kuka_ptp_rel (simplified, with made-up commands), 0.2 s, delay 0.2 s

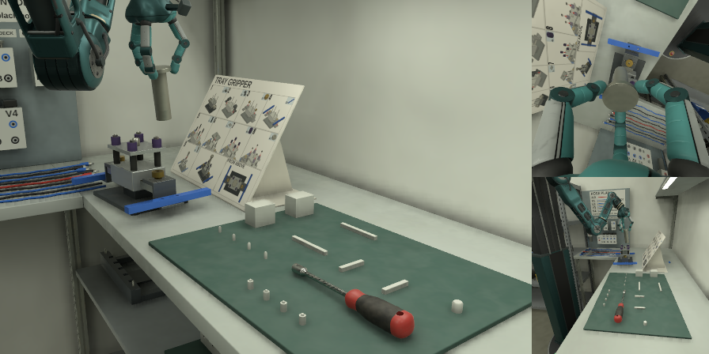R joints -67 26 120 -38 -110 -144, 308 362 304, 8 11 -99, -99 -13 -9, 48, tips 0 -32 152, 28 16 152, -27 16 152. Torso joints 844. Base. Camera 197 -730 361, 29 92 -26, 95 -30 0

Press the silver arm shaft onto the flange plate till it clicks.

PTP_REL {A1 -3.02, A2 4.24, A3 -9.67, A4 0.95, A5 1.74, A6 1.19}
GRIP(32.9)
